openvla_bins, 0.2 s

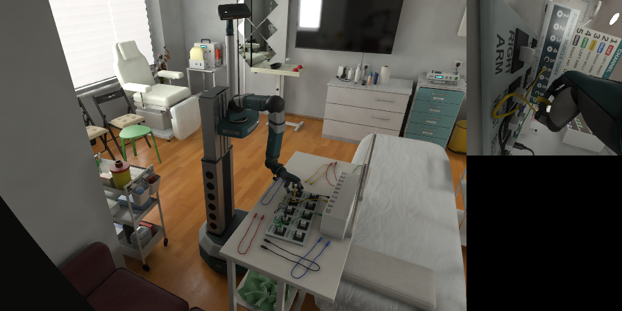R 332 209 1622, -2 83 -56, 97 -11 -20, 0, tips 19 37 106, 19 58 107, 7 45 62. Base. Camera 1915, -3 -87 -49

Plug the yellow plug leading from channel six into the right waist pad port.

128 130 129 128 128 128 0 128 128 128 128 128 128 128 128 128 128 128 128
